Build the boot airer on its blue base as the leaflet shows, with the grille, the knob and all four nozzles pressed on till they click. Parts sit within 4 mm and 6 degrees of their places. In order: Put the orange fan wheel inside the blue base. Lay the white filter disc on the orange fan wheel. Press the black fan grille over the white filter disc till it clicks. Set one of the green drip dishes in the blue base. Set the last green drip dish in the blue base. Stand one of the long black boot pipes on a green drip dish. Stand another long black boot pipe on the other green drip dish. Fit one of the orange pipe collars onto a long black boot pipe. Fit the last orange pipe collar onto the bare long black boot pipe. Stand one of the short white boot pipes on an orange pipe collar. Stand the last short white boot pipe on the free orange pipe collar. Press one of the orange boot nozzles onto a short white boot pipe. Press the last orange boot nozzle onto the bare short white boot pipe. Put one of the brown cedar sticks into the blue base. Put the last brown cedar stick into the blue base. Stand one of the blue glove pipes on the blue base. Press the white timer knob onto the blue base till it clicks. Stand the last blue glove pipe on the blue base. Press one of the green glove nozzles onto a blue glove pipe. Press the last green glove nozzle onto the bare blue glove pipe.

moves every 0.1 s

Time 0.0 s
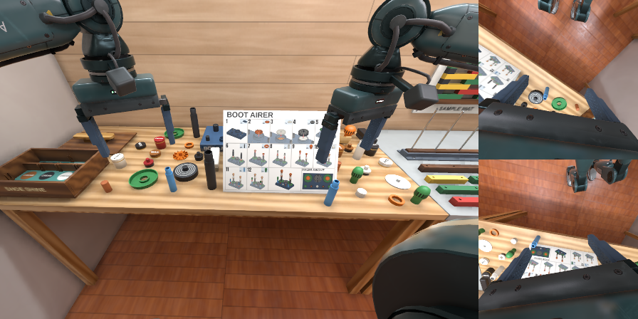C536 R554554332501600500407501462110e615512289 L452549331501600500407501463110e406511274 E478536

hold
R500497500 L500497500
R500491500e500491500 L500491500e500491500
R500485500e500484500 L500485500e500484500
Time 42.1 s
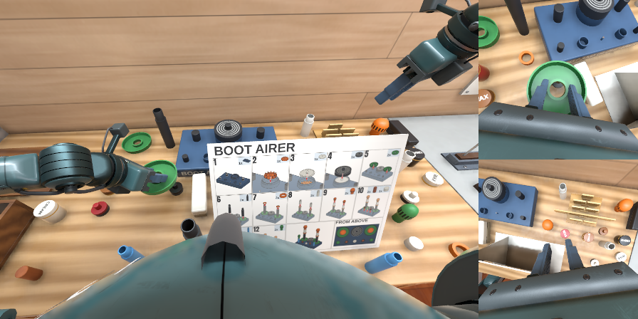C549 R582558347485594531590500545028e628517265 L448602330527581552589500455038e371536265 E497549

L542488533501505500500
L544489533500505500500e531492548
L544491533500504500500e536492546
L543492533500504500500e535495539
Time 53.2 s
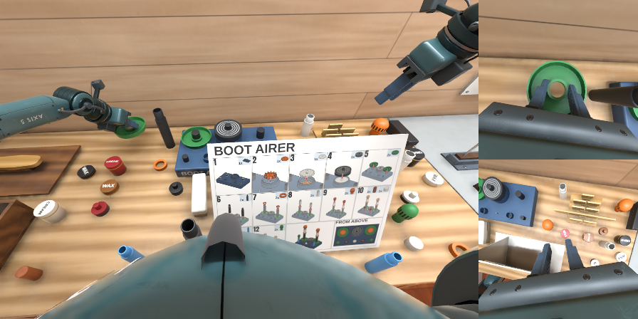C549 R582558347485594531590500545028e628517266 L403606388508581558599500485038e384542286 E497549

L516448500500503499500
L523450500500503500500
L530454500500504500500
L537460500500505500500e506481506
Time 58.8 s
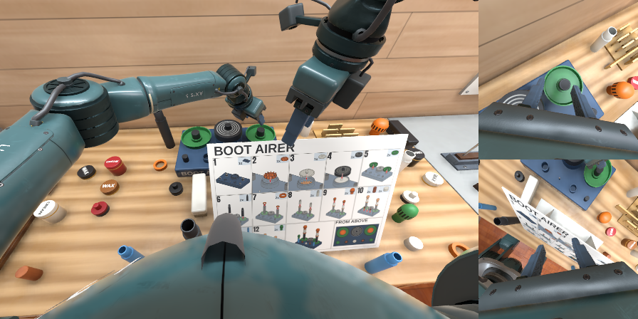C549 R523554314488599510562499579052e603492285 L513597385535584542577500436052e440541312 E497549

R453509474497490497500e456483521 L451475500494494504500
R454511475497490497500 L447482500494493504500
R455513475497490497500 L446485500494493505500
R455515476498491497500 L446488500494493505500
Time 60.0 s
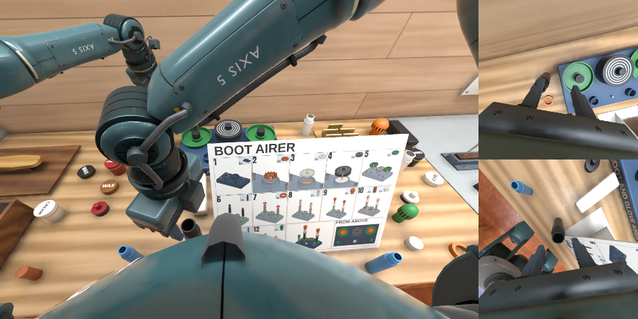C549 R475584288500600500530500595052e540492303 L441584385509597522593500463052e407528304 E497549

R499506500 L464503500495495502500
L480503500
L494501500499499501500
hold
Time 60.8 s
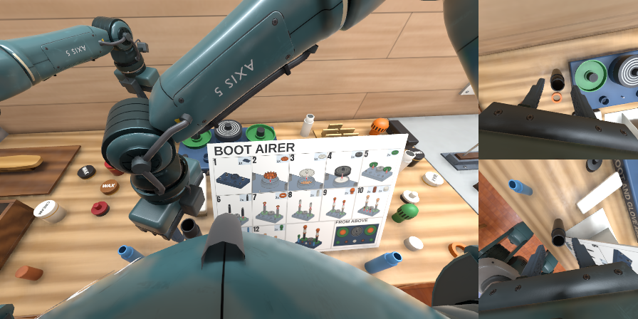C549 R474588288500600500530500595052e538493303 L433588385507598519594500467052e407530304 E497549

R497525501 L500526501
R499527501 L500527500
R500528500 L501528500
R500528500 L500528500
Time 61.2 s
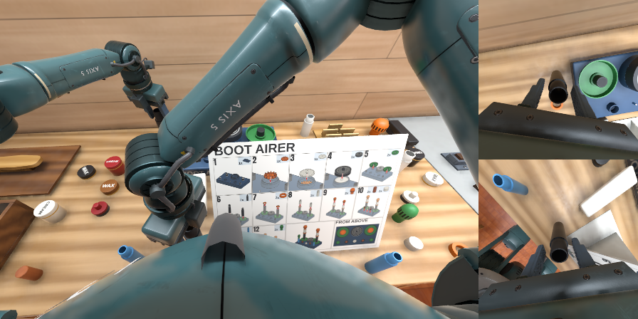C549 R474600288500600500530500595052e533499305 L434600386507598519594500467052e407535304 E497549

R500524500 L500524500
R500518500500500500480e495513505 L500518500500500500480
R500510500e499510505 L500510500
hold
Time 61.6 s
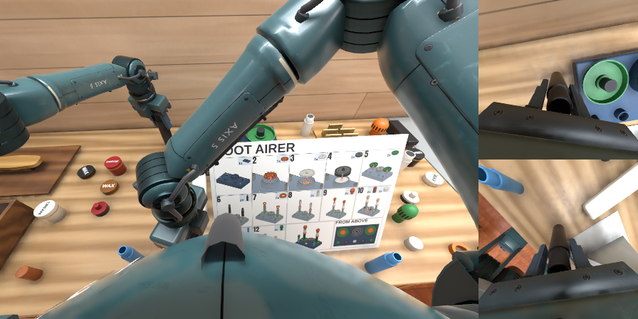C549 R474606288500600500530500595038e530504307 L434607386507598519594500467035e408539304 E497549

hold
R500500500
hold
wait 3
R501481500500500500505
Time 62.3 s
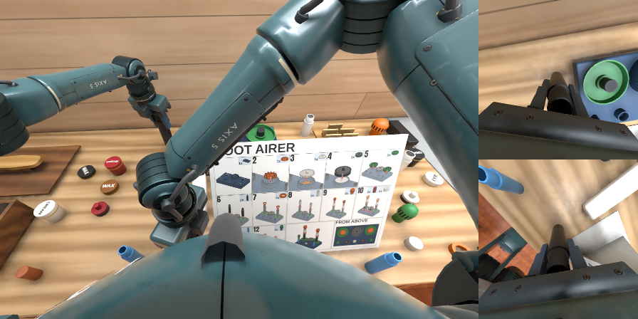C549 R474606288500600500530500595035e530504307 L434607386507598519594500467035e408539304 E497549

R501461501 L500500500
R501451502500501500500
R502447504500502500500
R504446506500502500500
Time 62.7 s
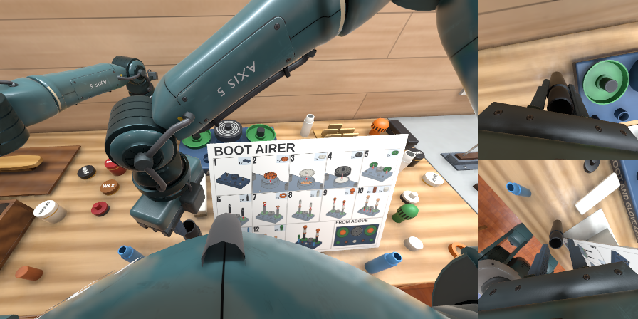C549 R475583290499600500532500595033e539495305 L434607386507598519594500467035e408540304 E497549

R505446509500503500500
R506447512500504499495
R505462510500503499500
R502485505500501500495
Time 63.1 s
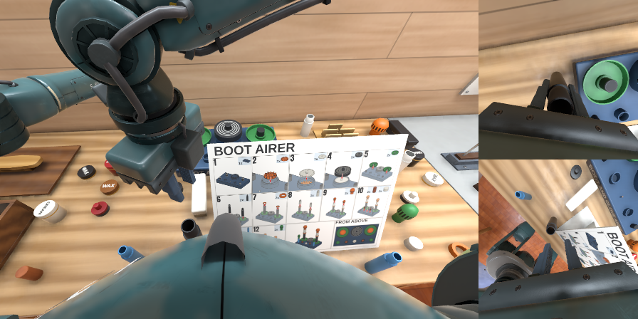C549 R477564294500600501536500593022e549488302 L434607386507598519594500467035e408540304 E497549

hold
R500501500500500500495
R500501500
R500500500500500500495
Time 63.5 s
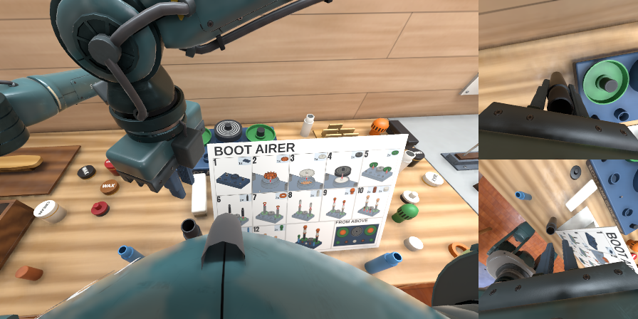C549 R477565294499600500536500593013e549488302 L434607386507598519594500467035e408540304 E497549

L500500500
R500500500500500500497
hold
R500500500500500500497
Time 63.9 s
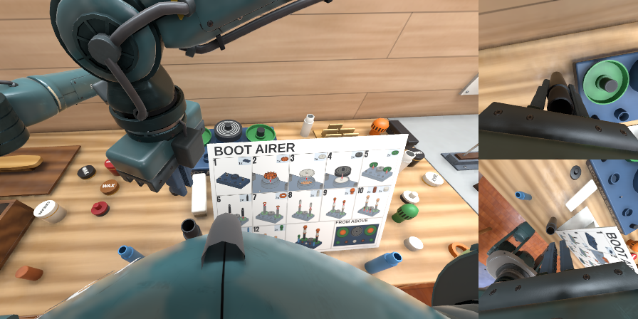C549 R477565294500600500536500593004e549488302 L434607386507598519594500467035e408540304 E497549

hold
R499503499500500500540
R498511495500499500540
R497522492500497500540
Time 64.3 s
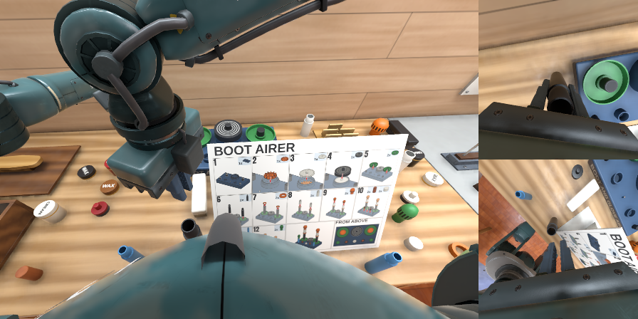C549 R476568293499600501535500594014e548489302 L434607386507598519594500467035e408540304 E497549

R496536490500496500540
R496542489499497500534
R497538491499498499500
R499527495
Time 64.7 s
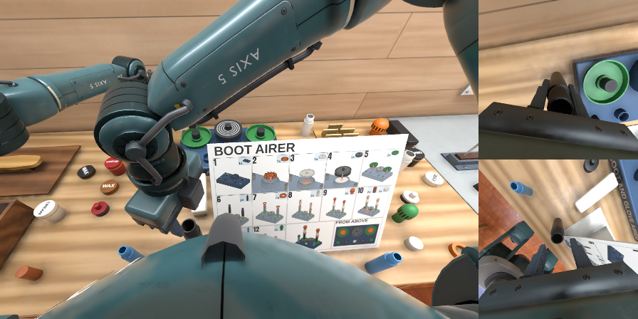C549 R475584289501600499531500595050e541495305 L434607386507598519594500467035e408540304 E497549

R500513498
hold
R500500500
hold
R499503500
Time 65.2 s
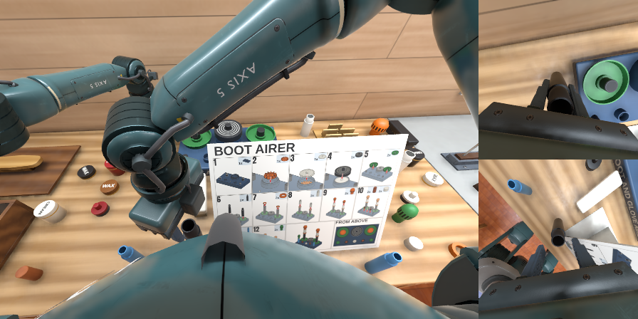C549 R475586288500600500531500595053e539496305 L434607386507598519594500467035e408540304 E497549

R498511500
R498519500
R499524500
R500526500
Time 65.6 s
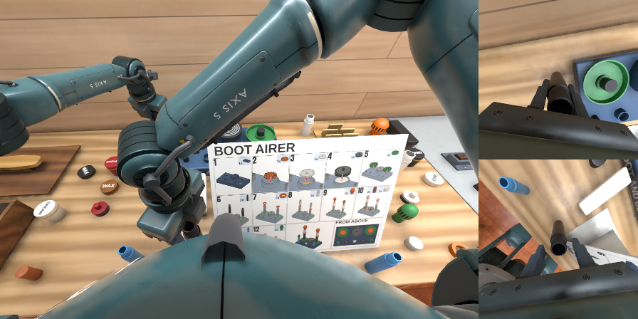C549 R474595288500600499531500595053e536499306 L434607386507598519594500467035e408540304 E497549

R500527500
R500525500
R500520500
R500514500501500500480e493504499
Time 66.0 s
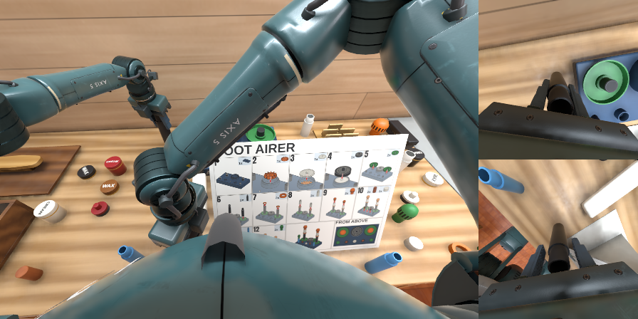C549 R474605288501600500531500595052e532505308 L434607386507598519594500467035e408539304 E497549

R500508500e495500498
Re498499499
hold
hold
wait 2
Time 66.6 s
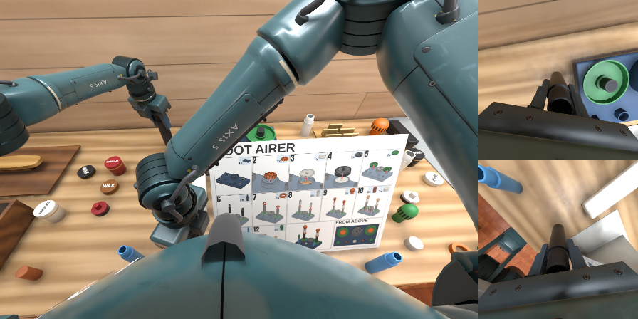C549 R474606288501600500531500595035e530505307 L434607386507598519594500467035e408540304 E497549

R500481500500500500495
R500461501
R502450502
R503447504499501500500
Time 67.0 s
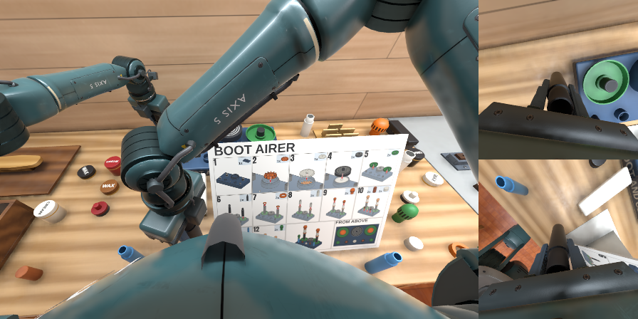C549 R475592289500600500531499595035e536498306 L434607386507598519594500467035e408540304 E497549

R503446507499502500500
R504447509500503500500
R506447512500504500500
R508448515500505500500e522482490
